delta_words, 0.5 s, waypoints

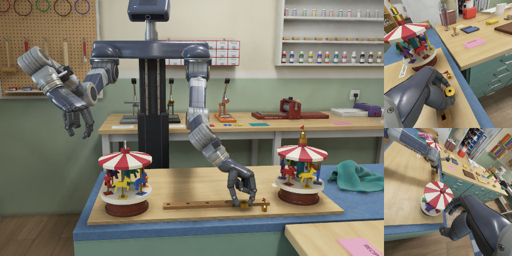R -333 226 984, 3 100 8, 93 0 -38, 37, tips 15 21 125, 23 73 125, 6 73 126, -10 40 66, -21 39 60. L 160 433 967, 6 91 -42, -99 2 -10, 12, tips 15 -28 124, 15 -65 125, 7 -44 64, -10 -41 57, -22 -41 52. Base. Camera 470, 0 21 98, 100 -1 0

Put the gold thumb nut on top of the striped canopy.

R right 0 open 1t500500500i500500500m500500500r500500500l501500499 L left 19 up 72 near 3 cw 12 close 12t501493499i500505499m500500502r500499502l501501502
